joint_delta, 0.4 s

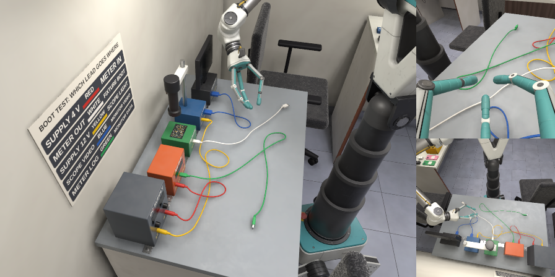R joints 46 81 -77 110 135 -59 25, 323 -248 912, -16 80 -58, 85 -18 -49, 32, tips 0 -23 200, 19 11 199, -20 11 199. Torso joints 470. Base. Camera 624 592 1635, -12 -69 -71, -99 16 0

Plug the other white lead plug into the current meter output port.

R516482513515420398402499t500499500i499500500m500500500 B500500500
